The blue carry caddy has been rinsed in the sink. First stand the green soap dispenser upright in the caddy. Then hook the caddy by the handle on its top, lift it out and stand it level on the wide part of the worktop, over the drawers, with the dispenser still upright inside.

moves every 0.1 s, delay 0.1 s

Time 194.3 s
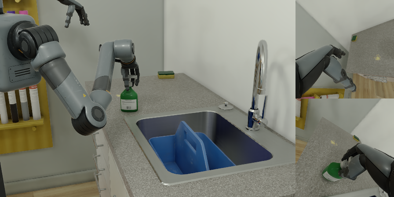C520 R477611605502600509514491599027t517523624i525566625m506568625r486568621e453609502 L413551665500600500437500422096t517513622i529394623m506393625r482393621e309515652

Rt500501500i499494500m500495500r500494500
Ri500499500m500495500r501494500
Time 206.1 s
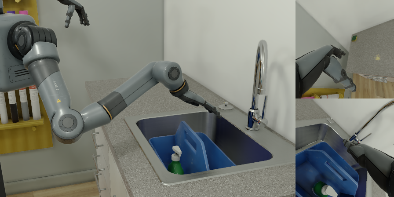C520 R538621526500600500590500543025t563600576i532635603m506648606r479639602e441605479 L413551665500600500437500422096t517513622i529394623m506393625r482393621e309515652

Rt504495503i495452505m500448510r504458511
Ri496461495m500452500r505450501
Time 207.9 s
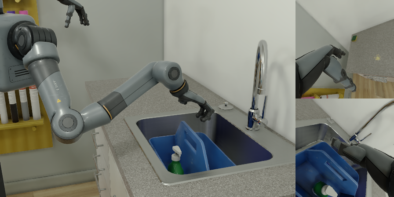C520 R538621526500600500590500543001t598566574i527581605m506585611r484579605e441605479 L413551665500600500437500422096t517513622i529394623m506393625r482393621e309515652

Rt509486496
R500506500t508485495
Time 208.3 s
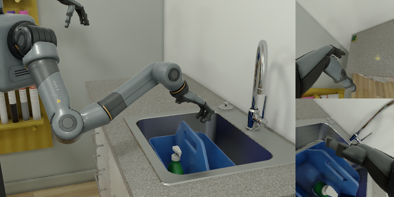C520 R538624526500600500590500543021t610546569i527581605m506585611r484579605e440606480 L413551665500600500437500422096t517513622i529394623m506393625r482393621e309515652

R500530500t506484494
R500532500t505486495
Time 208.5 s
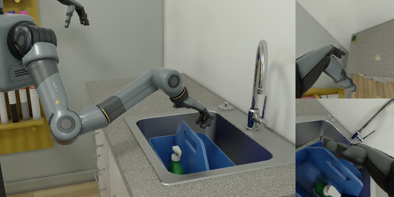C520 R538631526500600500590500543030t613536566i527581605m506585611r484579605e438607480 L413551665500600500437500422096t517513622i529394623m506393625r482393621e309515652

R500531500
R500527500
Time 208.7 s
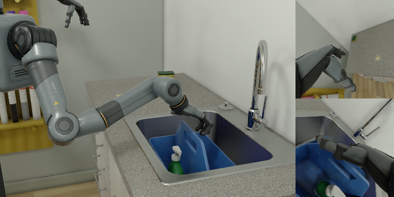C520 R538636526500600500590500543037t616530563i527581605m506585611r484579605e437608481 L413551665500600500437500422096t517513622i529394623m506393625r482393621e309515652

R498523499
R496515498
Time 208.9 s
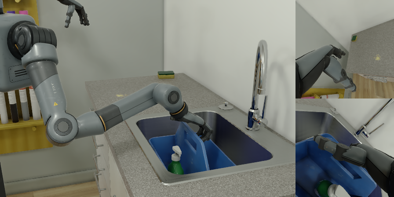C520 R538642526500600500590500543039t617527562i527581605m506585611r484579605e435609481 L413551665500600500437500422096t517513622i529394623m506393625r482393621e309515652

R492508497
R492503497
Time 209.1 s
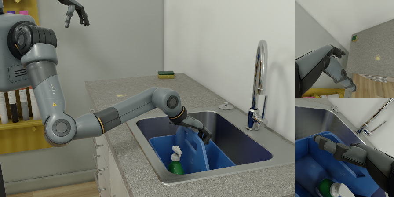C520 R537644525500600500590500543039t617527562i527581605m506585611r484579605e434609481 L413551665500600500437500422096t517513622i529394623m506393625r482393621e309515652

hold
R500499499
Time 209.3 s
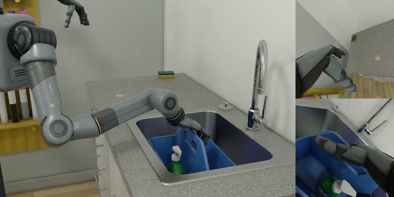C520 R535645525500600500590500543039t617527562i527581605m506585611r484579605e432610481 L413551665500600500437500422096t517513622i529394623m506393625r482393621e309515652

hold
hold
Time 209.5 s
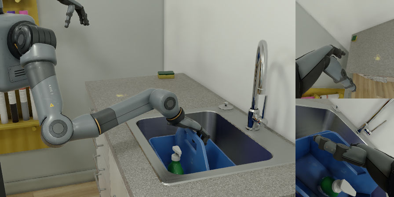C520 R535645524500600500590500543039t617527562i527581605m506585611r484579605e432610481 L413551665500600500437500422096t517513622i529394623m506393625r482393621e309515652

Rt497508503i499495503m500495503r500495503
hold
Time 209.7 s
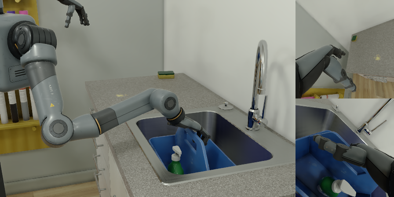C520 R536645524500600500590500543037t616529563i527580606m506584612r484578606e432610481 L413551665500600500437500422096t517513622i529394623m506393625r482393621e309515652

Ri499491497m500490497r501491497
Ri499491497m500490497r501491497
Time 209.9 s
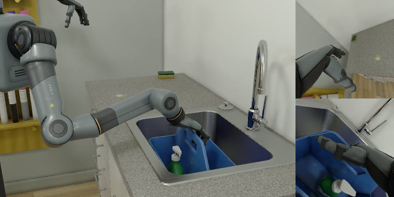C520 R535645524500600500590500543026t614534565i527575606m506579613r485573607e432610481 L413551665500600500437500422096t517513622i529394623m506393625r482393621e309515652

Ri499491497m500490496r501491496
Ri499492496m500491496r501492496
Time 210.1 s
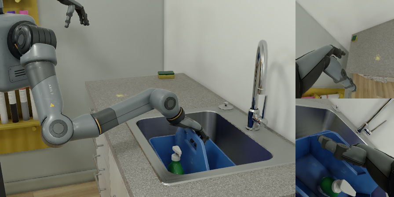C520 R536645524500600500590500543019t614535565i526569604m506572610r485567604e432610481 L413551665500600500437500422096t517513622i529394623m506393625r482393621e309515652

Ri499492496m500491495r501492495
Ri499492495m500492495r501492495
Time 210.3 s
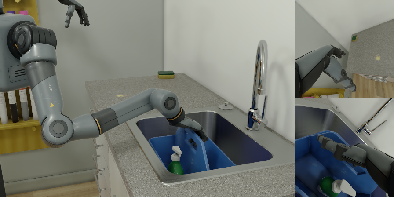C520 R536645524500600500590500543014t614535565i526565602m506568607r486563602e432610481 L413551665500600500437500422096t517513622i529394623m506393625r482393621e309515652

Ri499493495m500492495r501493495
Ri500493495m500493494r501493494
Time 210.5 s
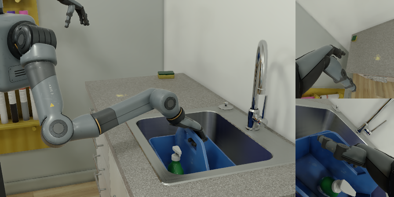C520 R535645524500600500590500543009t614535565i525560599m506563604r486558599e432610481 L413551665500600500437500422096t517513622i529394623m506393625r482393621e309515652

Ri500494494m500493494r500493494
Ri500494494m500493494r500494494
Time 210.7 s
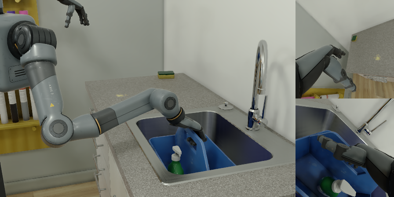C520 R536645524500600500590500543004t614535565i525555594m506557599r486553594e432610481 L413551665500600500437500422096t517513622i529394623m506393625r482393621e309515652

Rt497508503i499495501m500494501r501495501
Rt495514506i500495494m500494493r500495494
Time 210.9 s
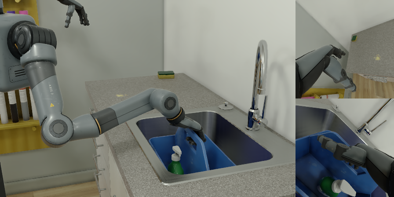C520 R536645524500600500590500543001t613536565i525552592m506553597r487550591e432610481 L413551665500600500437500422096t517513622i529394623m506393625r482393621e309515652

Rt489520506i500495494m500494493r500495493
Rt487520506i500495493m500495493r500495493
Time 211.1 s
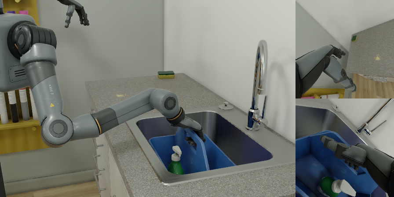C520 R536645524500600500590500543000t609548570i525548588m506549592r487546587e432610481 L413551665500600500437500422096t517513622i529394623m506393625r482393621e309515652

Rt485520505i500496493m500496493r500496493
Rt489514503i500496493m500496493r500496493
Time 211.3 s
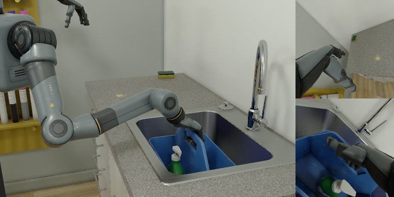C520 R536645524500600500590500543000t602558573i524545586m506546590r487544585e432610481 L413551665500600500437500422096t517513622i529394623m506393625r482393621e309515652

Rt493509502i500497493m500496493r500497493
Rt488512501i500497493m500497493r500497493
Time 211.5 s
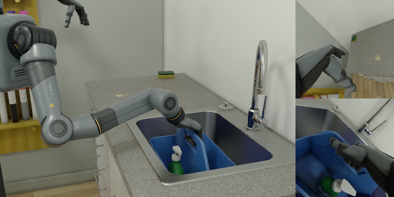C520 R535645524500600500590500543000t597564574i524543580m506543584r487541579e432610481 L413551665500600500437500422096t517513622i529394623m506393625r482393621e309515652

Rt486514501i500498493m500497493r500498493
Rt485515501i500498493m500498493r500498493
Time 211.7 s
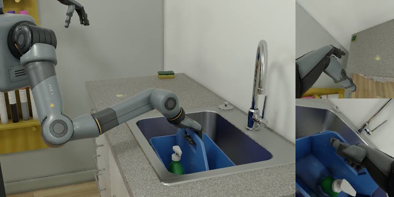C520 R535645525499600501590500543000t596565574i524542577m506542581r487539576e432610481 L413551665500600500437500422096t517513622i529394623m506393625r482393621e309515652

Rt484516501i500498494m500498493r500498493
Ri500499494m500499493r500499493
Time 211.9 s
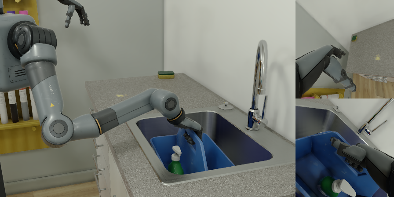C520 R535645525499600501590500544000t596567575i524542574m506541576r487538573e432609480 L413551665500600500437500422096t517513622i529394623m506393625r482393621e309515652

Rt485513501i500499494m500499493r500499493
hold
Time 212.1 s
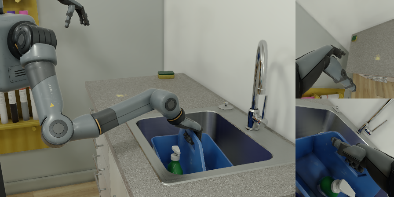C520 R535645525499600502590500544000t595569575i525543572m506540572r487536570e432609480 L413551665500600500437500422096t517513622i529394623m506393625r482393621e309515652

hold
R499497500
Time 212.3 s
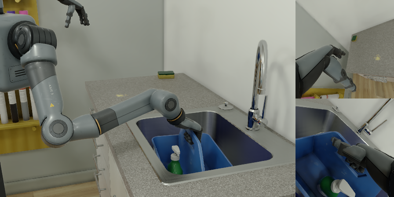C520 R536645524499600502590500543000t594570575i525543571m506539569r487535568e432610481 L413551665500600500437500422096t517513622i529394623m506393625r482393621e309515652

R499496500
hold
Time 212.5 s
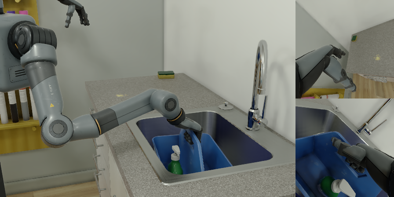C520 R535645524499600502590500543000t594570575i525543571m506539569r487535568e432610481 L414551665500600500437500422096t517513622i529394623m506393625r482393621e309515652

hold
R500492502
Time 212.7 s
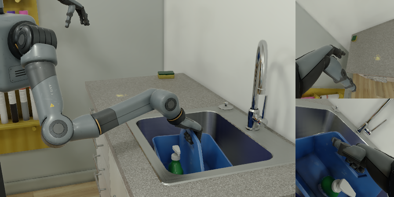C520 R536645524499600502590500543000t594570575i525543571m506539569r487535568e432610481 L414551665500600500437500422096t517513622i529394623m506393625r482393621e309515652

R500487504
R500480506499498500500t499499499m500501495
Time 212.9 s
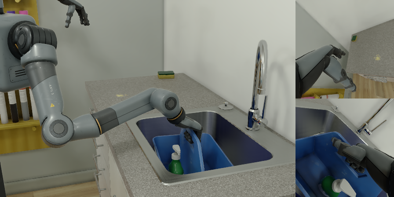C520 R536644525499600501590500543000t593570576i525543571m506539568r487534568e432610481 L414551665500600500437500422096t517513622i529394623m506393625r482393621e309515652

R501473508500496502500t500498498m500500494
R501464510500495504500t500497497m500500493
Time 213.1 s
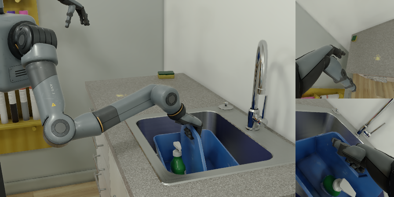C520 R536640526498600501589501545000t594568576i525543570m506540566r487535567e434609480 L414551665500600500437500422096t517513622i529394623m506393625r482393621e309515652

R501460511501494504500t498501497i500499497m500501494r500501497
R501460510501494504500t495506497i500499496r500500497
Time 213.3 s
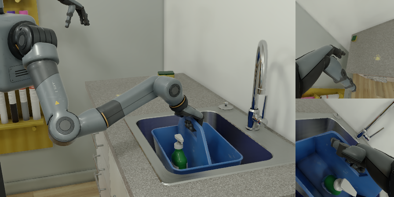C520 R536633528495600501588504548000t595565574i525543569m506540564r487535566e438607480 L414551665500600500437500422096t517513622i529394623m506393625r482393621e309515652

R501460508501495504500t493510499m500501498r500500497
R500457506
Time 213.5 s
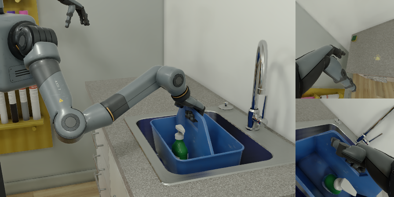C520 R536625530492600502585506552000t595566573i525543568m506540562r487535565e442605480 L414551665500600500437500422096t517513622i529394623m506393625r482393621e309515652

R499456504
R500456503t498504503i500499497m500500505r500501497
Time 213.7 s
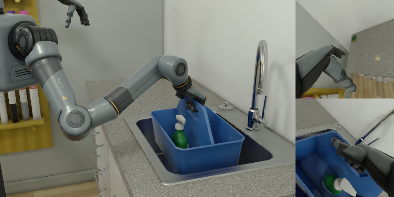C520 R537616532491600503584506553000t594568573i525543568m506540562r487534564e447603480 L414551665500600500437500422096t517513622i529394623m506393625r482393621e309515652

R500455503t496505504i500499496m500500506r500501497
R500456503t494506505m500500506r500500496
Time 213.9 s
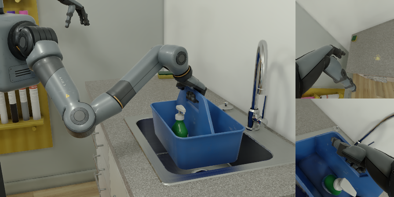C520 R537605533491600503584506553000t595567576i525544567m506540566r487535563e452599481 L413551665500600500437500422096t517513622i529394623m506393625r482393621e309515652

R500458503t492508502i500499496m500502504r500500496
R499465502t491509499i500499496m500503500
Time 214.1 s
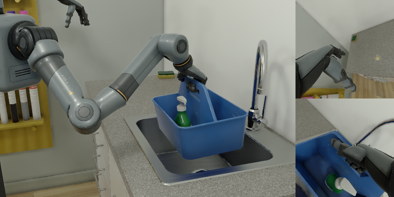C520 R537599533491600503584506553000t594567578i525544567m506539568r487534562e454598481 L414551665500600500437500422096t517513622i529394623m506393625r482393621e309515652

R499474502t495507496m500502497r500501496
R499485501
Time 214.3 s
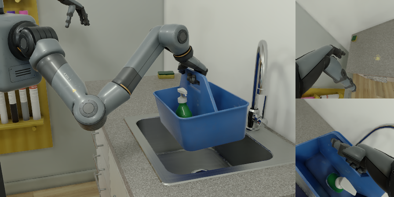C520 R537593533491600502584507553000t594568577i525544567m506540568r487534561e458595482 L414551665500600500437500422096t517513622i529394623m506393625r482393621e309515652

Rt501499496m500500494r500501496
Rt503497496m500500494r500501496
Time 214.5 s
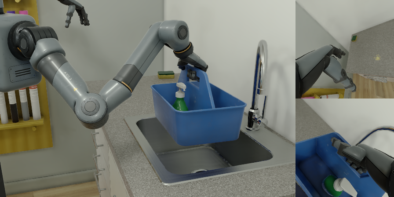C520 R537591534491600502584507553000t595568575i525544566m506540565r487534560e460594482 L413551665500600500437500422096t517513622i529394623m506393625r482393621e309515652

Rt503496496i500499497m500501494r500501496
Rt499500498i500499497m500501497r500501496
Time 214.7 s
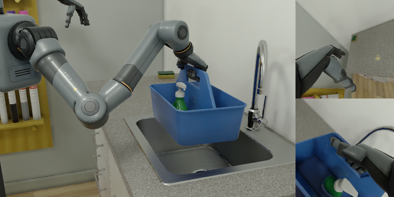C520 R537591534491600503585506553000t598564573i525544565m506540562r487534559e459594482 L414551665500600500437500422096t517513622i529394623m506393625r482393621e309515652

Rt493506501i500500497m500502501
R498497500t486513503i500500497m500502504
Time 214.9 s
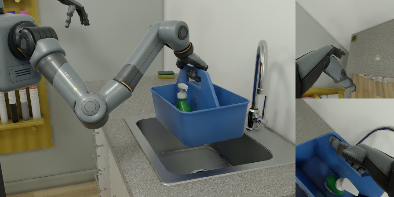C520 R537591534491600503584506553000t598562572i525544564m506540561r487535558e459594482 L414551665500600500437500422096t517513622i529394623m506393625r482393621e309515652

R497497500
Rt495507502m500500503
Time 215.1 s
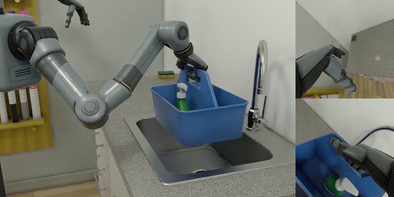C520 R537591534491600503584506553000t595566574i525545564m506540563r487534557e459594482 L414551665500600500437500422096t517513622i529394623m506393625r482393621e309515652

Rt494508502m500500503
Rt493510503m500501504
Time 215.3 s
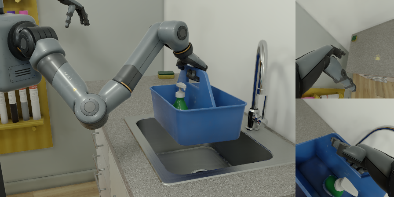C520 R537591534491600503584506553000t595567575i525545564m506540565r487534557e459594482 L414551665500600500437500422096t517513622i529394623m506393625r482393621e309515652

Rt490512502
R497497505t487513500m500502501
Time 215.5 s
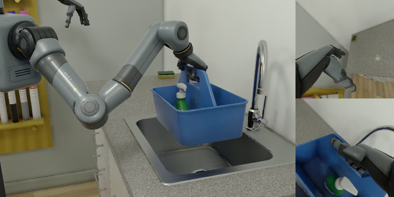C520 R537591534491600503584506553000t595568577i525545565m506540567r487534557e459594482 L414551665500600500437500422096t517513622i529394623m506393625r482393621e309515652

R493496513t490509499m500502498
R489496523
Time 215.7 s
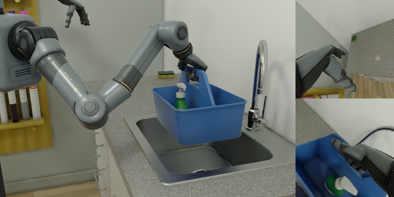C520 R536591536491600503584507553000t594569576i525545565m506540566r487534557e459595482 L414551665500600500437500422096t517513622i529394623m506393625r482393621e309515652

R487496531
R484497539500499500500
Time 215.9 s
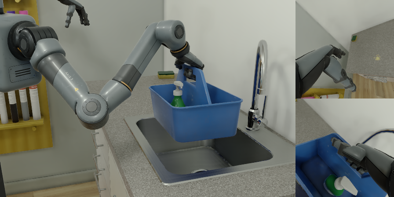C520 R534591540491600502585507553000t594569576i525545565m506540566r487534557e460595483 L414551665500600500437500422096t517513622i529394623m506393625r482393621e309515652

R481497546
R479497550
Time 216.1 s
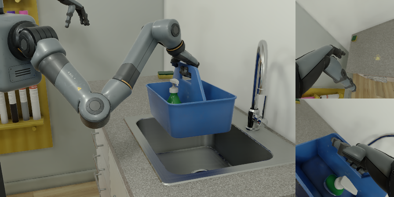C520 R530592549490600503584507554000t594569576i525545565m506540566r487534557e461595485 L414551665500600500437500422096t517513622i529394623m506393625r482393621e309515652

R479496551
R478496552
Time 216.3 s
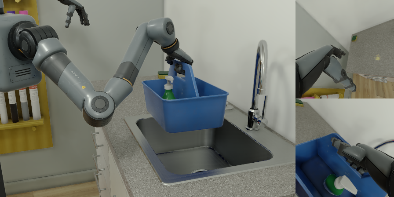C520 R525592563490600503584507554000t594569575i525545565m506540566r487534557e464595491 L414551665500600500437500422096t517513622i529394623m506393625r482393621e309515652

R479497551501499500500
R479497552
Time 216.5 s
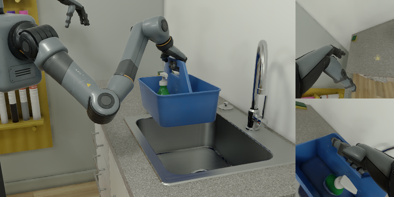C520 R521592572490600503584507554000t594569575i525545565m506540565r487534557e466595494 L413551665500600500437500422096t517513622i529394623m506393625r482393621e309515652

R479497551
R478497551501500500500
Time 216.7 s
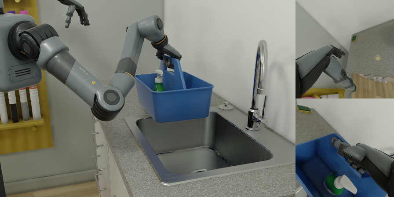C520 R517592583490599503584506555000t594569575i525545565m506540565r487534557e468595500 L414551665500600500437500422096t517513622i529394623m506393625r482393621e309515652

R478496551
R478496551
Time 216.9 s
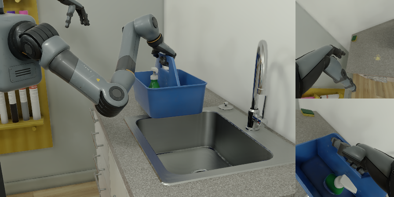C520 R513592594490599504584506554000t594569575i525545565m506540565r487534557e471594507 L414551665500600500437500422096t517513622i529394623m506393625r482393621e309515652

R479496551
R479497551501499500500
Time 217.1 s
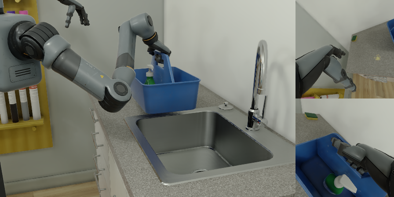C520 R507592608490599504584506554000t594569575i525545565m506540565r487534557e473593519 L413551666500600500437500422096t517513622i529394623m506393625r482393621e309515652

R478497551
R478497550
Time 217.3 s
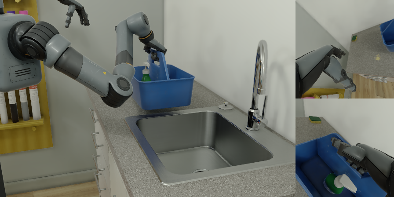C520 R503592619489599505583506555000t594569575i525545565m506540565r487534557e473591528 L414551666500600500437500422096t517513622i529394623m506393625r482393621e309515652

R478496550501500500500
R478496551
